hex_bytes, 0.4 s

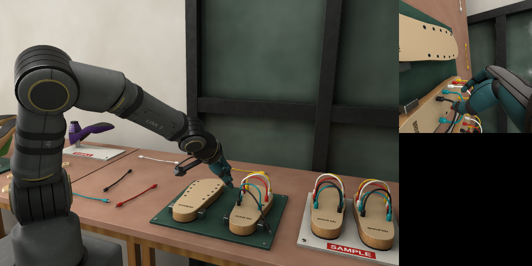R 79 342 801, 55 84 2, 6 -7 100, 14, tips 13 19 105, 12 55 105, 5 37 62. Base. Camera 454, 0 26 97, 100 1 0

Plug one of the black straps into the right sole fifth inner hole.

7E68147C984AABA7D3EEC8078407ED80B7CB7F88017FF813800800800
